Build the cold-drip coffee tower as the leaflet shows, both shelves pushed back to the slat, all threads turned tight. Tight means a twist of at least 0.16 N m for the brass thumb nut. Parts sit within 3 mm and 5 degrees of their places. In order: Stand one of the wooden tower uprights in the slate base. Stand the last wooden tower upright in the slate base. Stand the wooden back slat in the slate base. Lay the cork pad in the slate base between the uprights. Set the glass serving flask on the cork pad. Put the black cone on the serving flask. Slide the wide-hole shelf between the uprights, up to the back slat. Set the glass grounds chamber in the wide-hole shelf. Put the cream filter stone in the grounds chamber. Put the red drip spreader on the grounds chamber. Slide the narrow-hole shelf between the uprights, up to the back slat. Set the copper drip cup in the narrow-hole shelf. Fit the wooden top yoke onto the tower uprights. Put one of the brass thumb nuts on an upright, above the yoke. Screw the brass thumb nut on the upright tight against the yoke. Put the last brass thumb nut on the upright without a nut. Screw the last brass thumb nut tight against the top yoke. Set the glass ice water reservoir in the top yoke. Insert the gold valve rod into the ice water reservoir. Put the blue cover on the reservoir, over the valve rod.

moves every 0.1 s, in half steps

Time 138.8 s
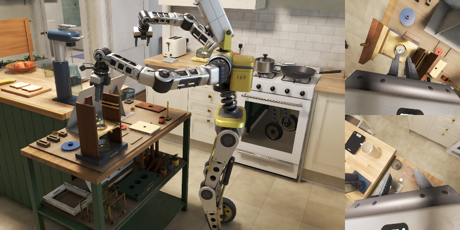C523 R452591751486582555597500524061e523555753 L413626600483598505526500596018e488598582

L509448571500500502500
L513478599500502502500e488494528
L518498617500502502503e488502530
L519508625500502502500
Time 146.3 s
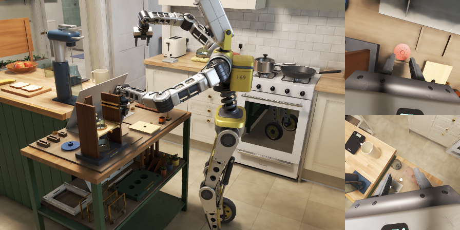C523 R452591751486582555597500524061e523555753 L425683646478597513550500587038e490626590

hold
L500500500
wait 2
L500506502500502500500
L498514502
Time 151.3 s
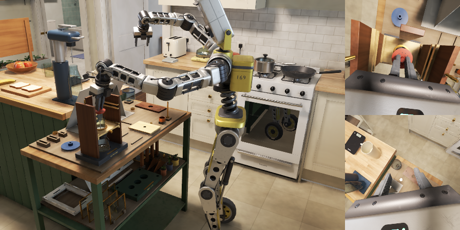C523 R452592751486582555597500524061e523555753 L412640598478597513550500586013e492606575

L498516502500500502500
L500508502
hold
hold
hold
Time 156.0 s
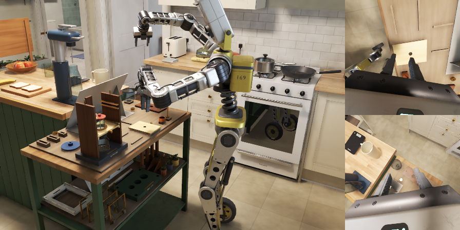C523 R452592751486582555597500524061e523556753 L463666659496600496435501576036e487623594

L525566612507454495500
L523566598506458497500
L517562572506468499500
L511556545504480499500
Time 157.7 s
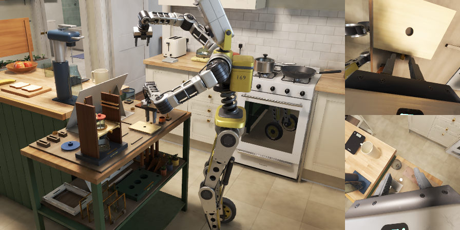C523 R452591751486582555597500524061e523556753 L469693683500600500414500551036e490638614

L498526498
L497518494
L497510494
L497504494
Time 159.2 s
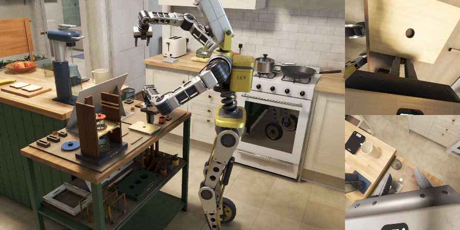C523 R452591751486582555597500524061e523556753 L468698682500600500414500551013e491639614

L500488500
L500476500
L502466498498500502500
L500454488496504503500
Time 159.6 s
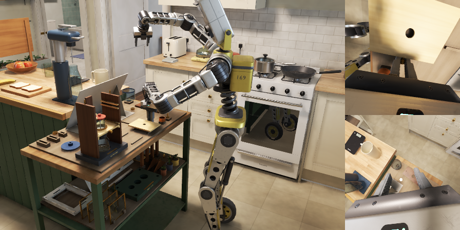C523 R452592751486582555597500524061e523556753 L468694682499600500414500551013e490637613

L500446472496512503500
L504444447496524501500
L506448420498536500500
L507448400498544500500
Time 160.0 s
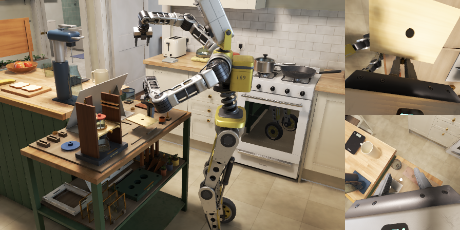C523 R452592751486582555597500524061e523556753 L469681668497600498426499567013e488632602

L509450385498550500500e518456388
L508448381500552498500e527450387
L508448381500552498500e540450389
L508450381498554500500e551450395
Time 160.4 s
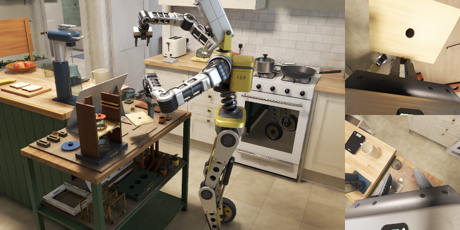C523 R452592751486582555597500524061e523556753 L471670644497600499456499590013e494623579

L508450381498554500500e562448400
L510448381500552498500e571448408
L509448383500552498500e580442413
L509450383500554500500
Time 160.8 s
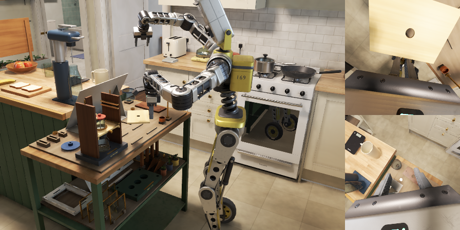C523 R452592751486582555597500524061e523556753 L473660622497600500489499599013e509611558

L504450382498552500500
L497450383498548500500
L483452385498546500500
L465456390500542500500
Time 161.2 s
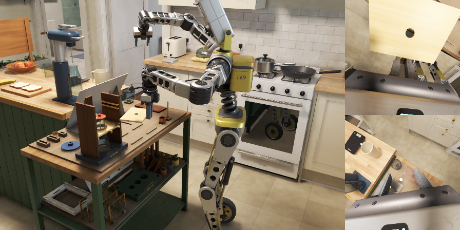C523 R452591751486582555597500524061e523555753 L471649594497600501529500596013e527601548

L452458394500538500500
L445464401498534500500
L442470414498530500500
L447482441498524500500
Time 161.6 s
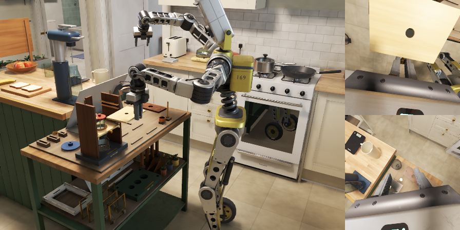C523 R452591751486582555597500524061e523555753 L460642574498600503550499587013e528600547

L453492469498516502500
L465500493
L475504506
L485502508
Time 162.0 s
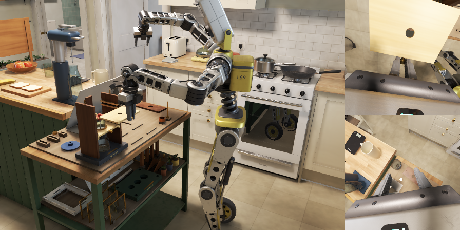C523 R452591751486582555597500524061e523555753 L454642572498600502554500584013e522602550

L493500505
hold
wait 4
L498500502
L494502503500502502500
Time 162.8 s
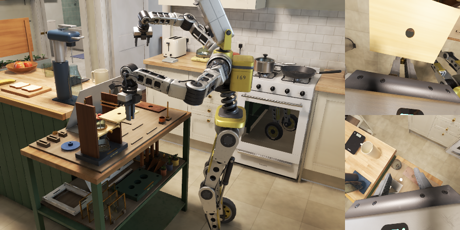C523 R452591751486582555597500524061e523555753 L453642573498600502554500584013e521602550

L492502503
L491500505
L491500507
L489498506
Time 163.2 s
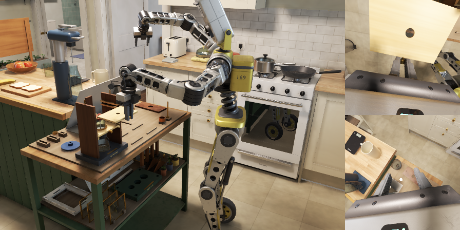C523 R452591751486582555597500524061e523555753 L451642574497600502555500584013e520603551

L488498504
L488500502
L490500503
L491500505
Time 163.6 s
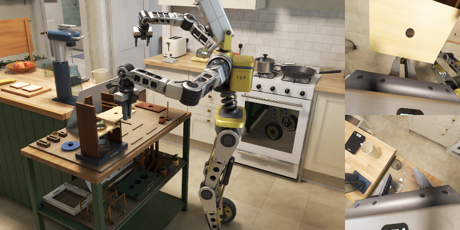C523 R452591751486582555597500524061e523555753 L449642575497600502555500584013e517604552

L493500505
hold
hold
L497498505
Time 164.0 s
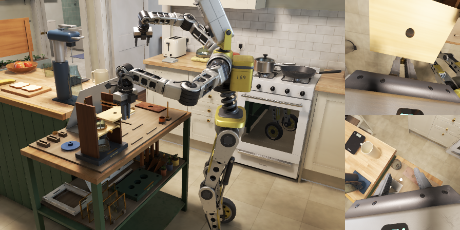C523 R452591751486582555597500524061e523555753 L448642576497600502555500584013e516604553

L492498511500498500500
L479500519500496500500
L468500527500494500500
L456500533
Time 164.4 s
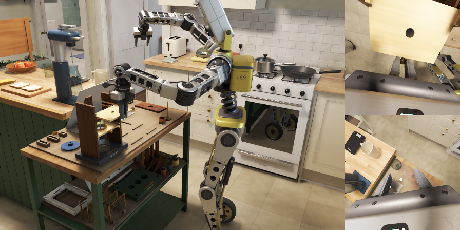C523 R452591751486582555597500524061e523555753 L444642579497600502553500585013e511605556

L448500534500496502500e449502538
L443500535e452500542
L445498535e448496546
L454500529
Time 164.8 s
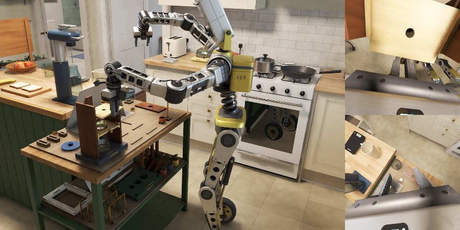C523 R452591751486582555597500524061e523555753 L432642587497600502551500586013e501605565

L466500519
L479500511
L489498506
L494498503
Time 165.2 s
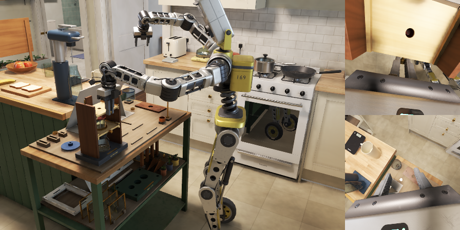C523 R452591751486582555597500524061e523555753 L427642590497600502551500586013e496605570

L498500500
hold
hold
L500500500500498500517
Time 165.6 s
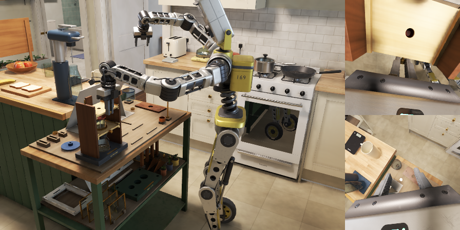C523 R452592751486582555597500524061e523555753 L427642590496600502551500586013e496605570

hold
hold
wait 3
L506496497
L513492494
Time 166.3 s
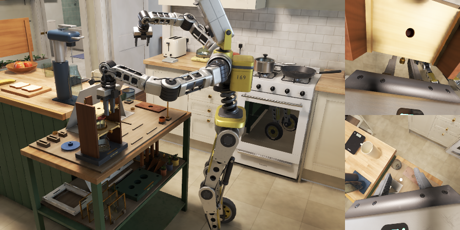C523 R452592751486582555597500524061e523555753 L427642590496600502550500586030e496605570

L528484484
L543478477502502500500
L560474481502506500500
L568478498502512500500
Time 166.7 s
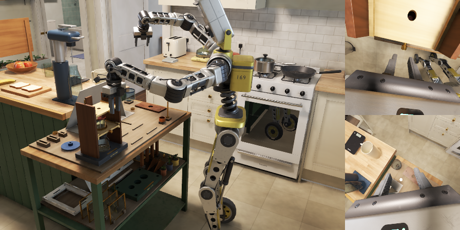C523 R452592751486582555597500524061e523555753 L434638586496600502551500586030e503604563

L568498536502522502500
L562518574503530504500
L554536603505538503500
L550544618507542503505e493512507
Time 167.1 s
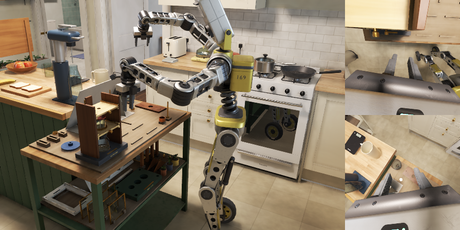C523 R452591751486582555597500524061e523555753 L449640599494600505568501573030e509606558

L549548624507544503500
L549546624507542503509
L549546624507542503500
L547546624509544503506
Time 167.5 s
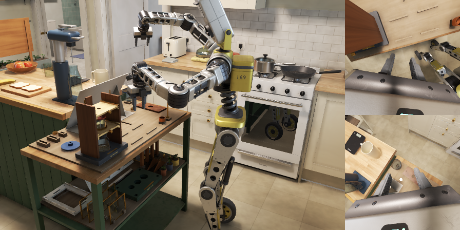C523 R452591751486582555597500524061e523555753 L459650625494599511587500548040e504611562

L549546624509544503500
L551546622509544503506
L551546622508542501500e457534565
L551546622508542501505
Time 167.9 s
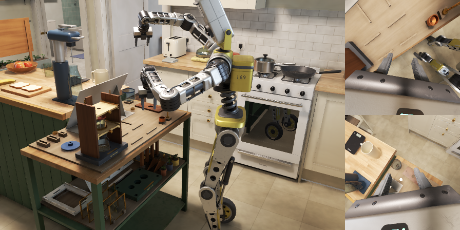C523 R452592751486582555597500524061e523556753 L470660651497598518598500518052e495619575

L551546622508542501500
L550546620508542501506
L547548612508540499500
L542548601506536499500
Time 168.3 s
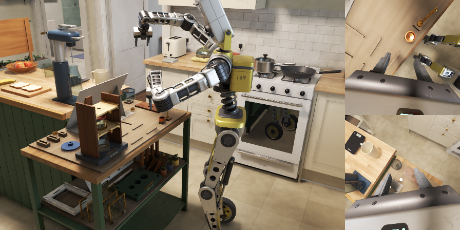C523 R452591751486582555597500524061e523556753 L480670677503597523599499487063e489627593

L531550574506526499500
L521548545504516499500
L509538519502508500500
L501526506
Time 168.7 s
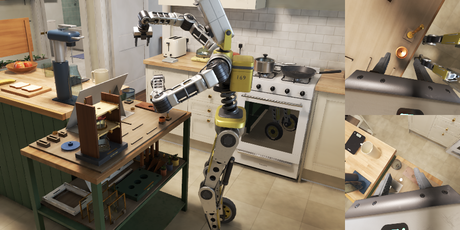C523 R452591751486582555597500524061e523556753 L485680688508597524596499473063e488633603

L498512500
hold
hold
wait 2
L500506500
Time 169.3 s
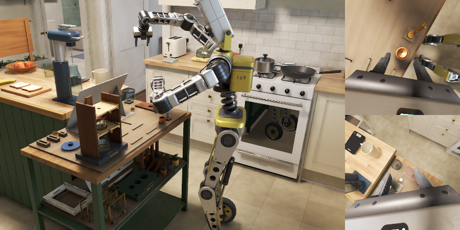C523 R452591751486582555597500524061e523556753 L485681688507597525596499473063e489633603

L500514502
L503528506500498502500
L501540510502498502500
L503544510
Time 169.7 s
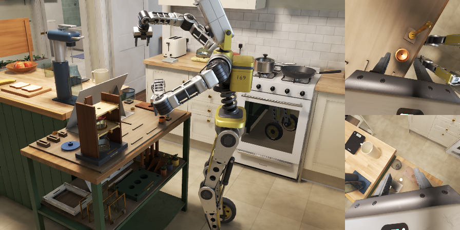C523 R452591751486582555597500524061e523556753 L485687689507597525597500474063e490636604

L501538508
L501526506
L501514504
hold
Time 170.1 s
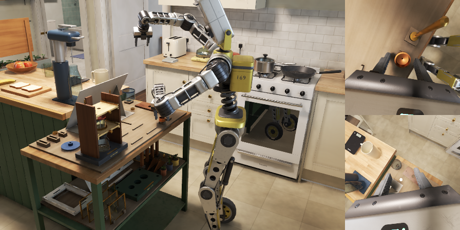C523 R452591751486582555597500524061e523556753 L486693690507596525597500474063e491638605

L500502500
hold
L500500500
L500498500500500500460
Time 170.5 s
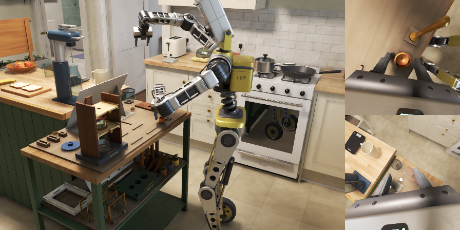C523 R452591751486582555597500524061e523556753 L486693690507596525597500474063e491638605

L500498500500500500460
L500500500500500500460
L500500500500500500461
L500500500
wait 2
L500494500
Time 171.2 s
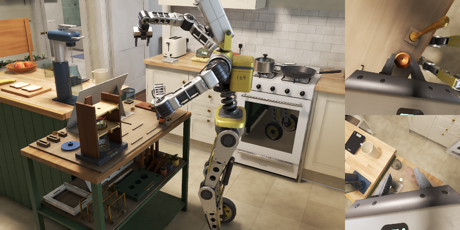C523 R452591751486582555597500524061e523556753 L486693690506596526597500474039e491638605

L500484500
L498468498500498500500
L491454493500496500500
L477442481500490500500e485466482
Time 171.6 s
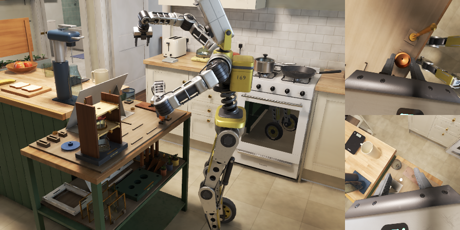C523 R452591751486582555597500524061e523556753 L485687690506596526597500476039e490636604

L461432467500484500500
L442426450500476500500
L428422440500472500500
L421422435498468500500
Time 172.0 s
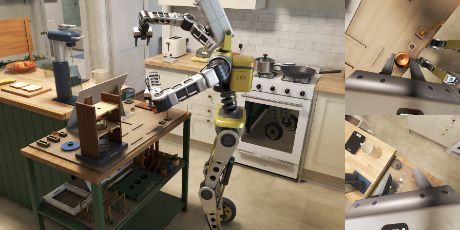C523 R452591751486582555597500524061e523556753 L474671680502596526600501491039e488627596

L421422433498468500500
L419422433500468500500
L419422433500466500500
L421422433500466500500
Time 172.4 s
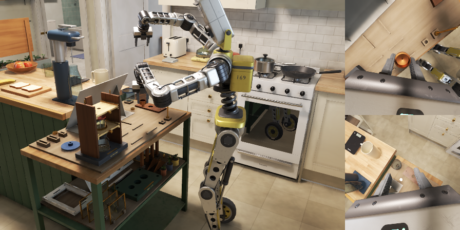C523 R452591751486582555597500524061e523556753 L457655666495597526599500516039e488618588

L421422433500468500500
L419422433500468500500
L419422433498466500500
L421420431498466500500
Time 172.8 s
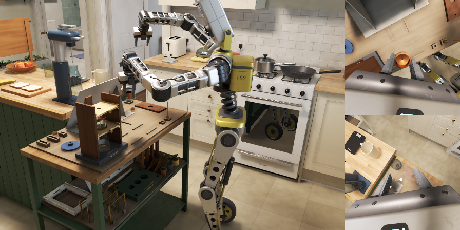C523 R452591751486582555597500524061e523556753 L440638651490597524592500539039e487610585

L421420431500468500500
L421422433500468500500
L421424431498466502500
L430432424498466502500
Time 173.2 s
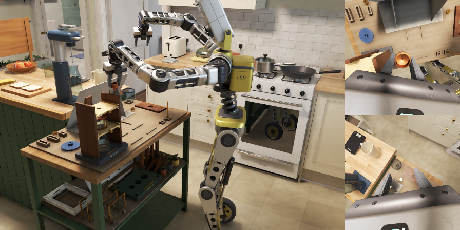C523 R452591751486582555597500524061e523556753 L425623638486597522582499558039e485599588

L442444414498466502500e497448507
L458462399498468500500
L473480385498468500500
L483500385500470500500
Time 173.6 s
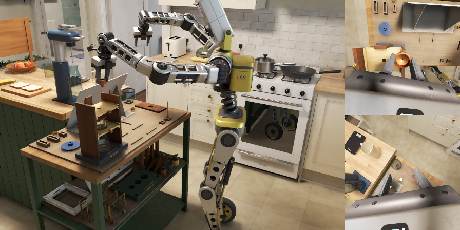C523 R452591751486582555597500524061e523556753 L414612616481597516563500577039e486592587

L490514396500472502500
L495534426498480502500
L497554454498488500500
L497562480
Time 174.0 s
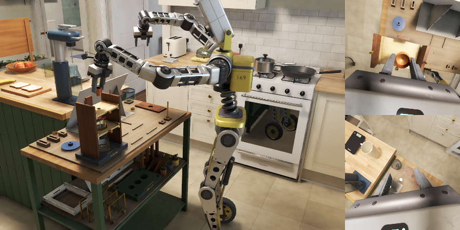C523 R452591751486582555597500524061e523556753 L412619599478597513551500586039e489595579

L499560494
L500546502
L500530502
L500516500
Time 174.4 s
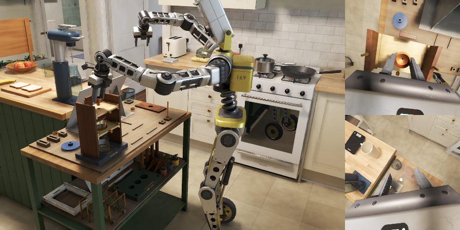C523 R452591751486582555597500524061e523556753 L412629598478597513550500586039e491601577

L500508500
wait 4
L500500500
hold
hold
L502502500
